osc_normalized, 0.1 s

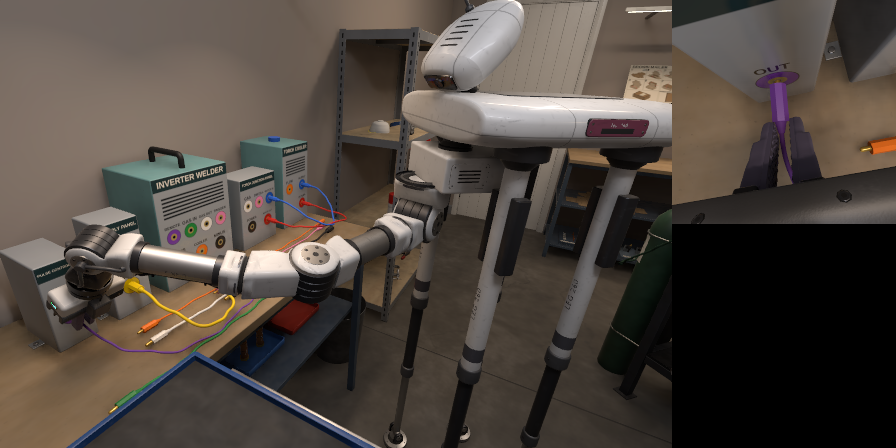R 978 111 83, 39 -34 -86, -65 -76 0, 12. Base. Camera 612 781 558, -19 -90 -39, -98 19 3

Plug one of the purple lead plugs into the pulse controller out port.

[-0.040, 0.073, 0.007, 0.000, 0.000, 0.000, 0.80, 0.003, -0.002, -0.004]
